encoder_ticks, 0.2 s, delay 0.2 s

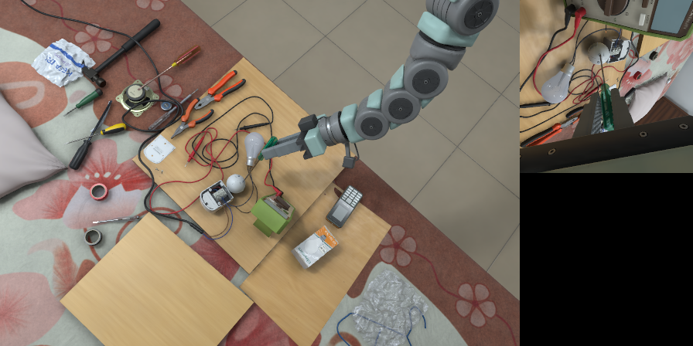R joints 9 -10 -16 11 33 16 2, 285 93 163, 63 -43 -65, 78 36 52, 17. Torso joints 454. Base. Camera 601 297 1013, -29 -19 -94, -77 62 11
2146,1938,1862,2178,2418,2230,2073,17,454,0,0,2048

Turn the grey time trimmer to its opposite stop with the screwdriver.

2165,1940,1856,2174,2421,2234,2034,1,454,0,0,2048
